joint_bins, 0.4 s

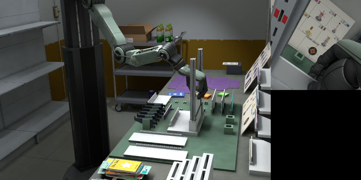R joints -4 38 68 24 -73 -34, 789 145 170, 3 6 -100, 79 61 6, 1, tips 20 46 149, 31 66 150, 9 66 150, -14 51 67. Torso joints 717. Base. Camera 1916 -996 705, -79 54 -30, 58 81 -5

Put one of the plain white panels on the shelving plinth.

128 128 128 128 128 128 13 128 125 128 128 132 128 128 132 128 128 128 128 128 128 128 128
